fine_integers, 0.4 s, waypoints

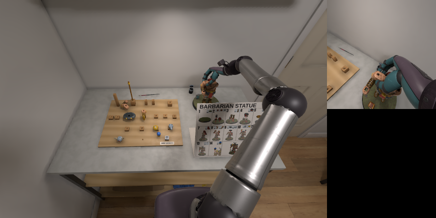R 729 -134 200, -6 41 -91, 98 21 2, 21, tips 15 27 124, 24 64 125, 6 62 125, -10 43 56, -22 41 51. Base. Camera 21 150 760, 66 -2 -75, -3 -100 0
72943,-13398,19959,-17579,-21798,-4039,2135,1506,2669,12400,2352,6438,12531,592,6168,12542,-1005,4315,5575,-2176,4141,5103,0,0,0

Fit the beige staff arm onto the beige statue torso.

72902,-13361,19811,-17681,-21728,-4054,3165,1526,2014,12419,2312,7123,12543,605,6988,12581,-1011,4280,5662,-2102,4056,5205,3,-7,1
